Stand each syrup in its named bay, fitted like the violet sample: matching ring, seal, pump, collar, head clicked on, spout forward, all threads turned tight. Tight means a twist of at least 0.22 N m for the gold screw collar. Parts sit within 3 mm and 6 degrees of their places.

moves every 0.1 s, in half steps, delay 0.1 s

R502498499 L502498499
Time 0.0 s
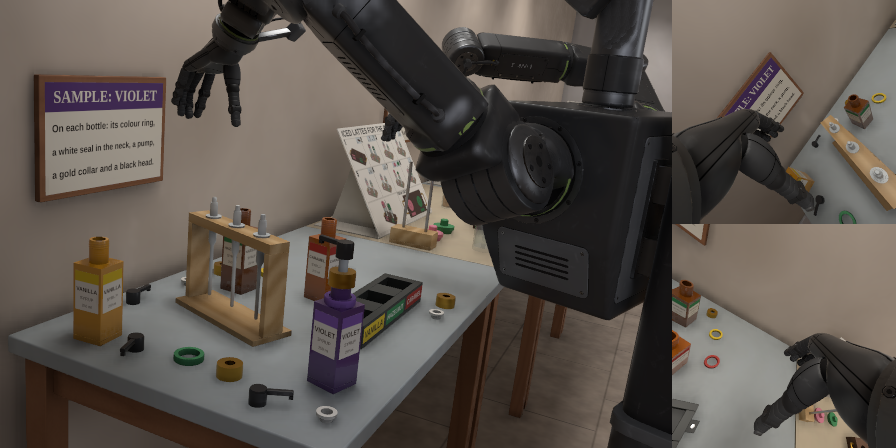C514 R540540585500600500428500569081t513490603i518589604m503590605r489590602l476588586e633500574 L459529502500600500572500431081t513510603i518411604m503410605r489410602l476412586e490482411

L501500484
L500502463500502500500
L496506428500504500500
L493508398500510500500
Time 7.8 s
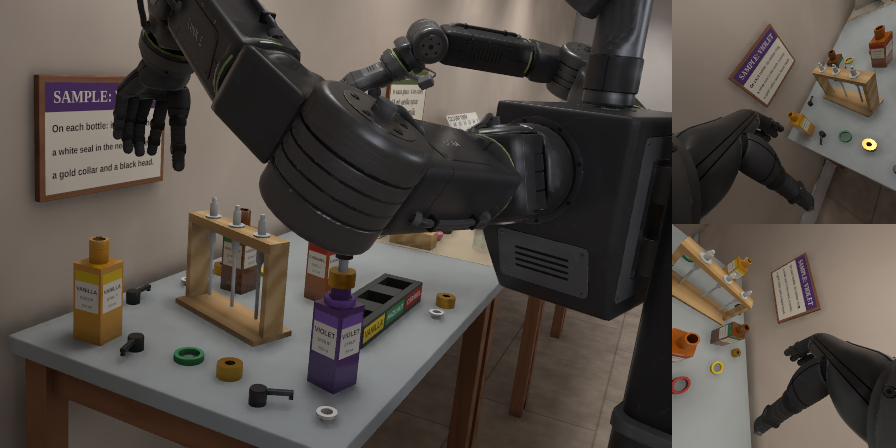C514 R513533578483593532404491475081t513490603i518589604m503590605r489590602l476588586e616501576 L455535441500600500555500417081t513510603i518411604m503410605r489410602l476412586e505522365

R543510490450526480500e508486494
R534504492461520484500e506490495
R525500494472514489500e502492496
R516498495482508493500
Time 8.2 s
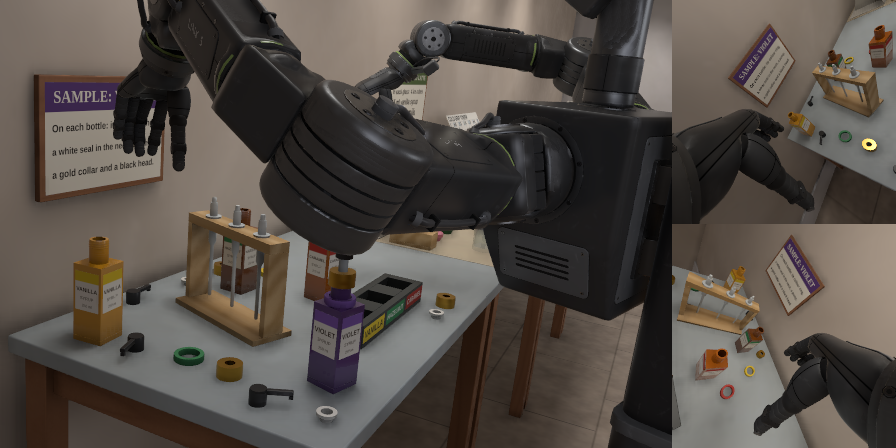C514 R520535576497600506400498491081t513490603i518589604m503590605r489590602l476588586e618498575 L455535441500600500555500417081t513510603i518411604m503410605r489410602l476412586e505522365

hold
hold
R503500500499500498500
hold
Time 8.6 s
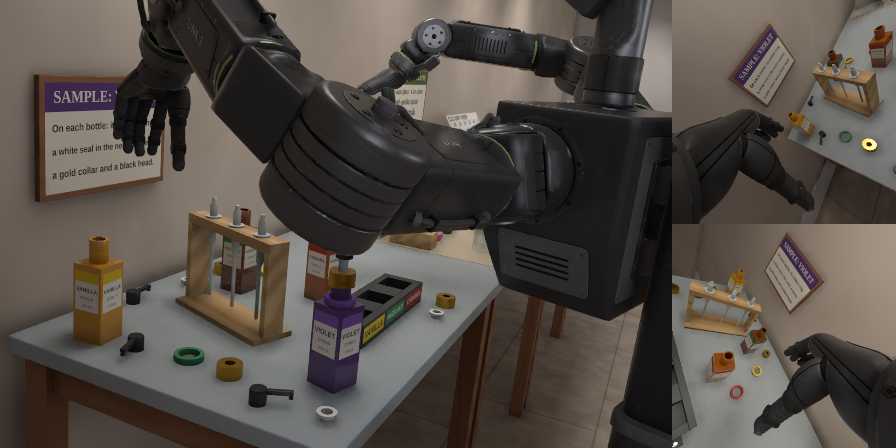C514 R521535575500600500400500494081t513490603i518589604m503590605r489590602l476588586e619498575 L455535441500600500555500417081t513510603i518411604m503410605r489410602l476412586e505522365

hold
hold
B500496504
B501484516
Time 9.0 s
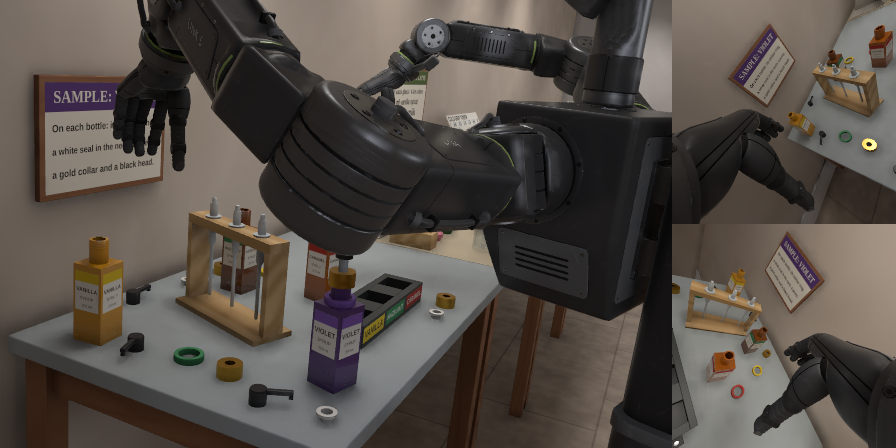C514 R521535575500600500400500493081t513490603i518589604m503590605r489590602l476588586e618498575 L455535441500600500555500417081t513510603i518411604m503410605r489410602l476412586e505522365

R506498501 B503469531
B505457544
B507448552
B508444556
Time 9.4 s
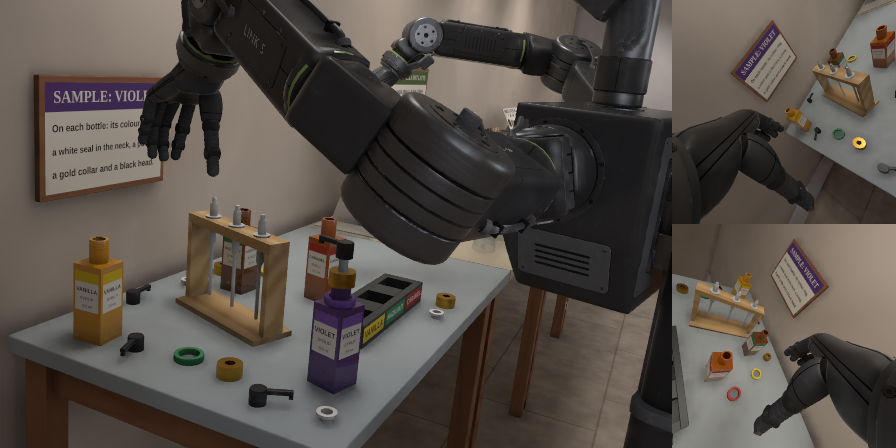C514 R518535579500600500401500483081t513490603i518589604m503590605r489590602l476588586e616498586 L466535438500600500564500423081t513510603i518411604m503410605r489410602l476412586e520522367

B507445555
B506452550
B505462540
B503475526
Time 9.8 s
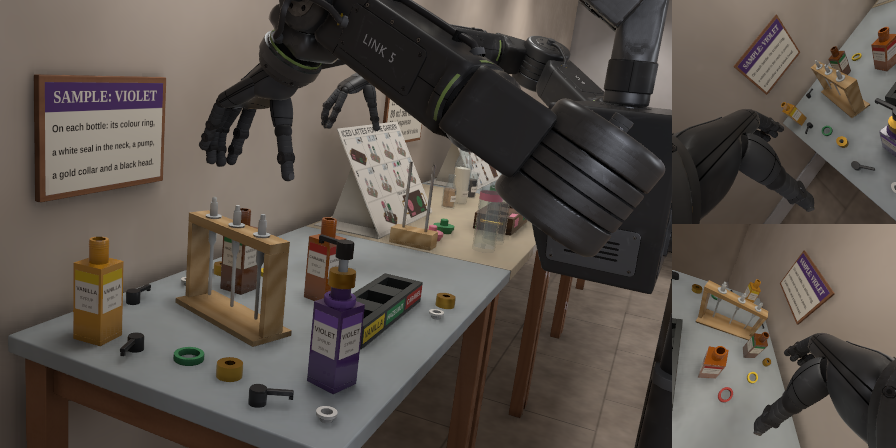C514 R512535584500600500405500467081t513490603i518589604m503590605r489590602l476588586e607498606 L484535437500600500575500434081t513510603i518411604m503410605r489410602l476412586e549522375

L499502492 B501489511
hold
hold
hold
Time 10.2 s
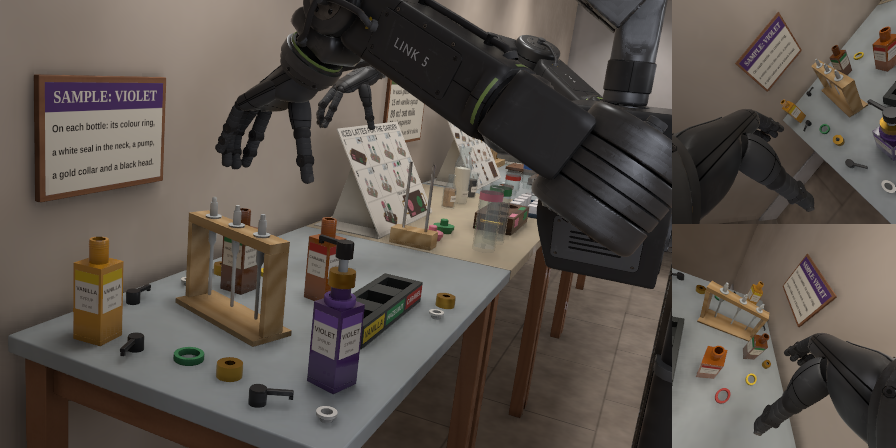C514 R511535584500600500407500464081t513490603i518589604m503590605r489590602l476588586e603498612 L487535436500600500577500436081t513510603i518411604m503410605r489410602l476412586e557522378

hold
hold
R503504503 L503502503
R502516499e498518501 L502516499e498518501
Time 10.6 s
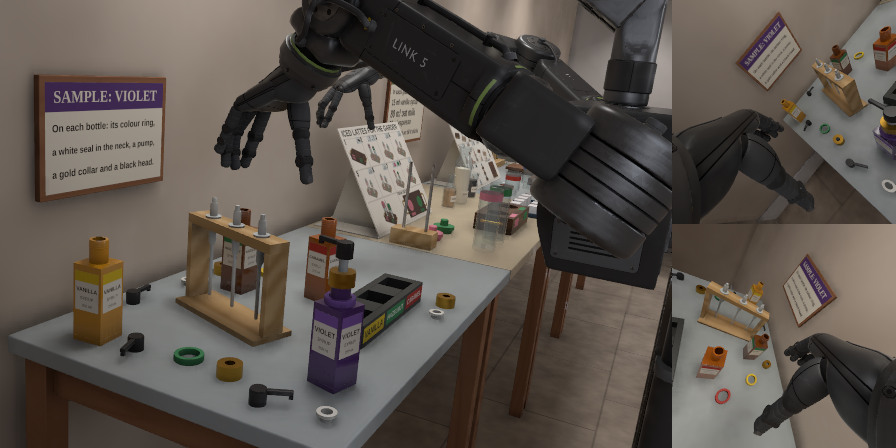C514 R511535584500600500407500465081t513490603i518589604m503590605r489590602l476588586e604498612 L487535437500600500577500436081t513510603i518411604m503410605r489410602l476412586e557522378

R504534499e498534501 L504534499e500534500
R504546499e498548501 L502546499e500546500
R503546501e499550498 L503546501e496550501
R503534501e497540499 L503534501e496542501
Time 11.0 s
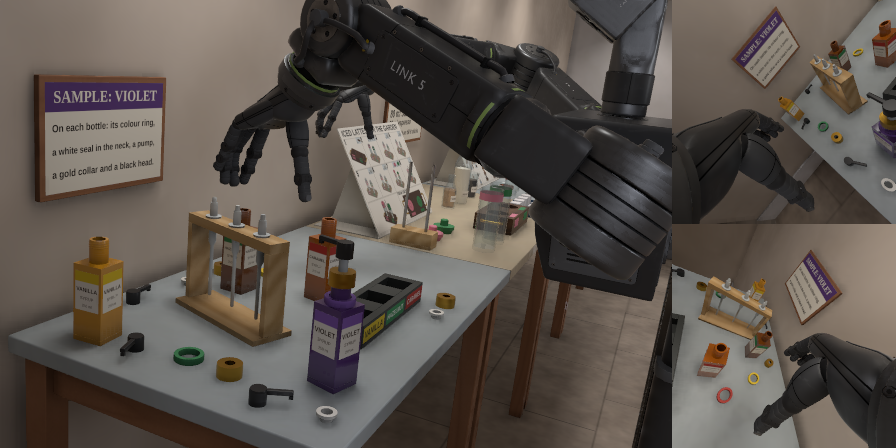C514 R511541584500600500407500464081t513490603i518589604m503590605r489590602l476588586e604502612 L487541436500600500577500436081t513510603i518411604m503410605r489410602l476412586e557526378

Re497522499
hold
hold
hold
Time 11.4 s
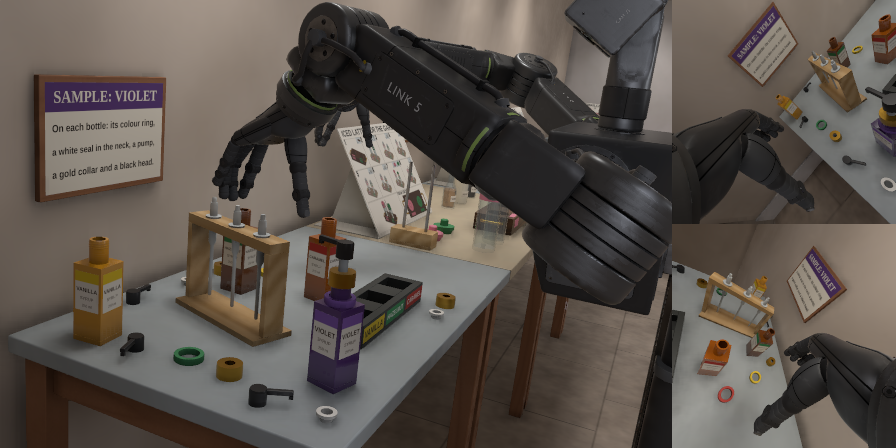C514 R511544584500600500407500464081t513490603i518589604m503590605r489590602l476588586e604507612 L487544436500600500577500436081t513510603i518411604m503410605r489410602l476412586e557531378

hold
L486504516t500498501i500502501m500502500r500502500l500501501
L468508530500498500500t500495501i500505501m500505500r500505500l500503502
L442514551500496500500t500496501m500505500r500505500
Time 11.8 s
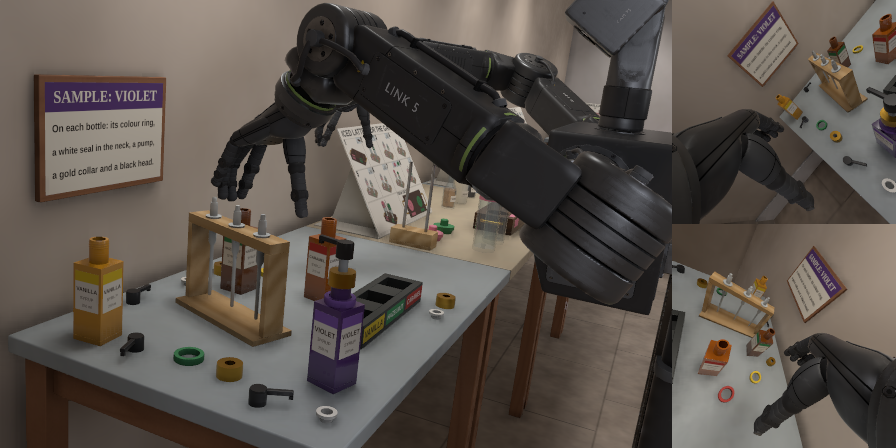C514 R511544584500600500407500465081t513490603i518589604m503590605r489590602l476588586e604507612 L486544437500600500577500436081t513509604i518412605m503412605r490411602l476413586e556531378

L421518569500492500500t500495500i500505500m500505500r500505500l500503502
L408520580501488502500t500495500i500505500m500505500r500505500l500504502
L401522586501484502500t500495501i500502500m500501500r500504500l500504502
Re497500499 L402522588501484502500t500481501i500509501m500506500e389530580
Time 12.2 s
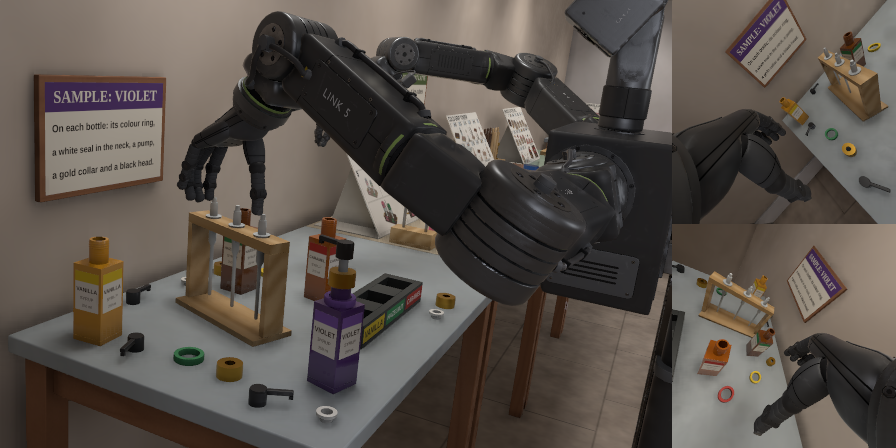C514 R511544584500600500407500465081t513490603i518589604m503590605r489590602l476588586e604507612 L472548448501600500580499440071t513502604i518420605m503418605r490418602l476417589e540535385

Re497500499 L400524589499484503500t500495500i500502500m500501500e399516585
Re497500499 L401522591499484503500t500488500i500507501m500504500e410496588
Re497500499 L401522591499482503500t500509499i500496499m500499500e420484590
L400520589499482504500e428474594
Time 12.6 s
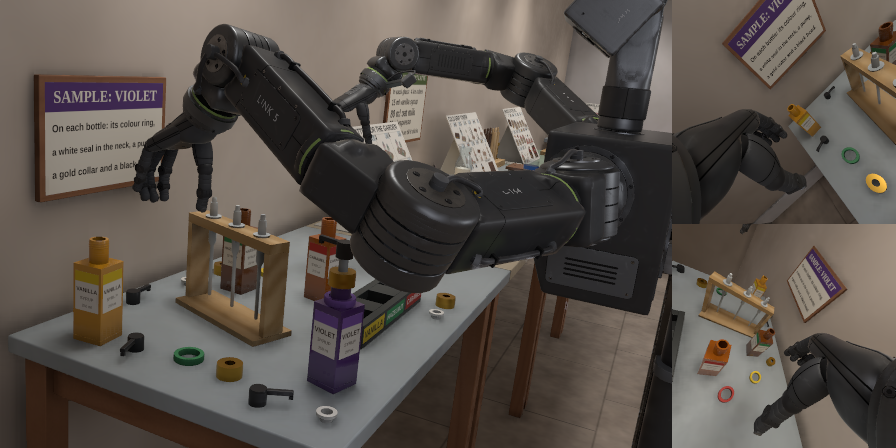C514 R511544584500600500407500465081t513490603i518589604m503590605r489590602l476588586e604507612 L455552462502600500585499448055t513491605i518425606m503421605r490419602l476419590e523539398

L400520587499484504500m500499500e435466598
L400522587499484504500e442470604
L399524585499484504500
L403532584499484504500
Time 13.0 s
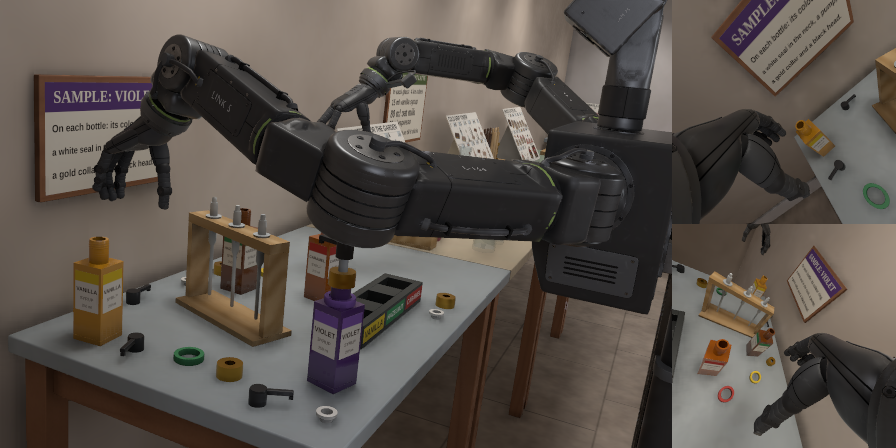C514 R511544584500600500407500465081t513490603i518589604m503590605r489590602l476588586e604507612 L438556477502600500590498456067t513500605i518420605m503420605r490420602l476419590e511534414

L411542577499486504500
L432556560499488504500
L453560540
L476554521
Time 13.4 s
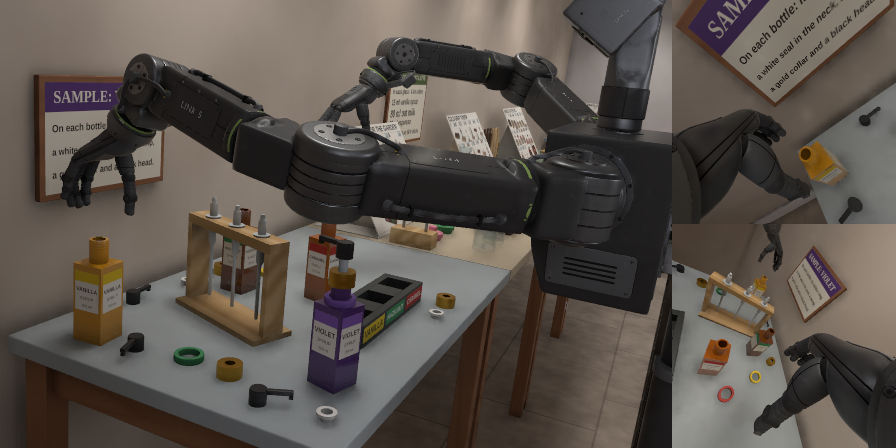C514 R511544584500600500407500465081t513490603i518589604m503590605r489590602l476588586e604507612 L424564489502600500593498463068t513500605i518420605m503420605r490420602l476419590e504534434

L490538508
L499522503
hold
hold
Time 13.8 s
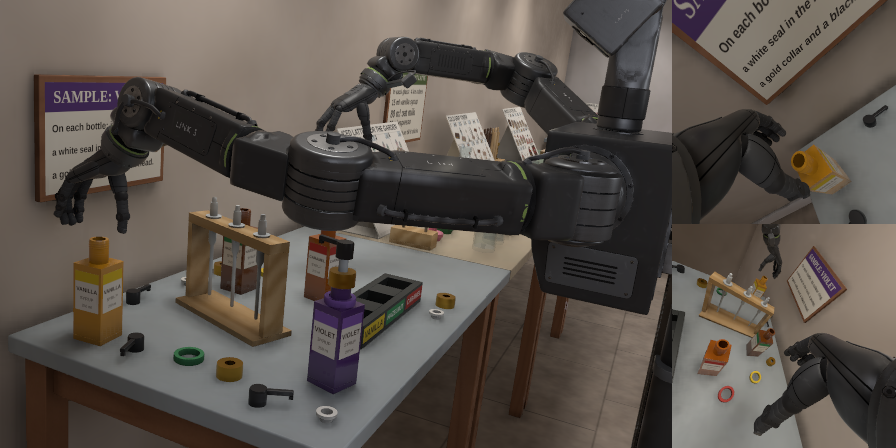C514 R511544584500600500407500464081t513490603i518589604m503590605r489590602l476588586e604507612 L421570491500600500593500464068t513500605i518420605m503420605r490420602l476419590e503537438

L502500499
hold
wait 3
L502518499
L501536497
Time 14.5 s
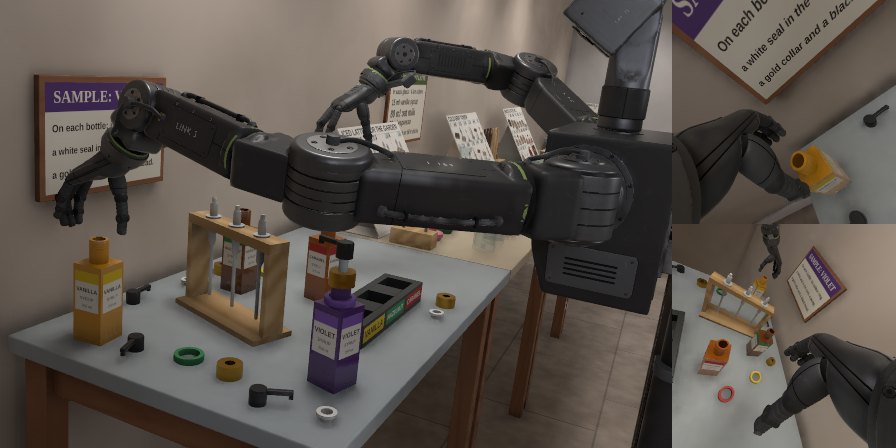C514 R511544584500600500407500465081t513490603i518589604m503590605r489590602l476588586e604507612 L421570491500600500593500464068t513500605i518420605m503420605r490419602l476419590e503537438

L501552497
L503554497
L504556499
L504554499e499518503
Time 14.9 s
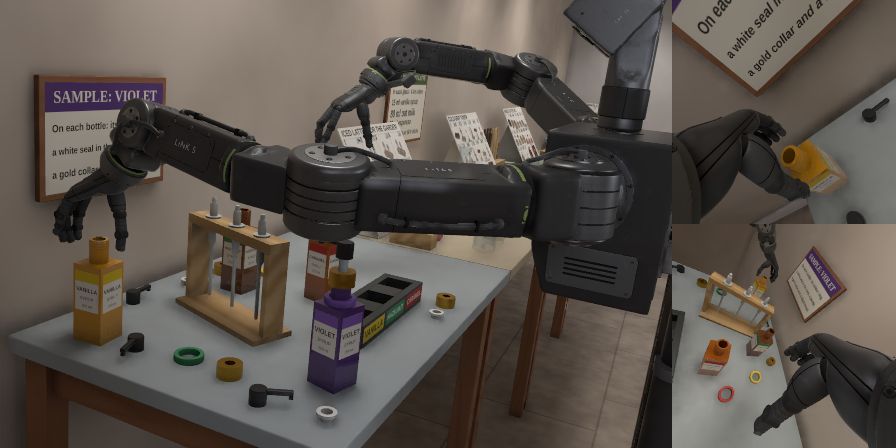C514 R511544584500600500407500464081t513490603i518589604m503590605r489590602l476588586e604507612 L421578490500600500593500464068t513500605i518420605m503420605r490420602l476419590e503541437

L503548501
L502538499t500497500i500504500m500503500r500503500l500502501
L504524499t500492500i500510500m500508500r500508500l501507502
L504514499t500488500i500514500m500512500r500512500l501511502
